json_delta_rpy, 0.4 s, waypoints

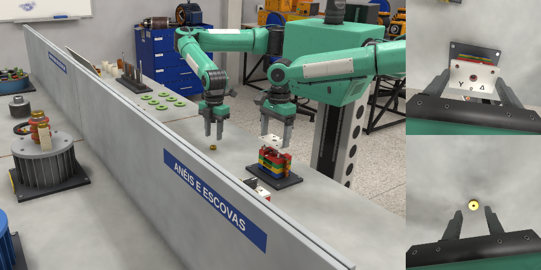R 560 -132 58, 0 0 -100, -12 99 0, 43. L 560 144 139, 1 0 -100, -18 -98 0, 89. Base. Camera 1447 793 622, -61 -68 -40, -74 67 1

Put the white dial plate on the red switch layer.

{"right": {"position": {"x": -0.1, "y": 0.0, "z": 0.0}, "rotation": {"roll": 0.2, "pitch": 0.0, "yaw": -0.2}}, "left": {"position": {"x": -9.2, "y": -1.1, "z": -6.9}, "rotation": {"roll": 2.9, "pitch": 1.8, "yaw": 0.1}, "grip": 0.72}, "base": {"forward": -0.4, "left": 0.1, "turn_left": 0.0}}
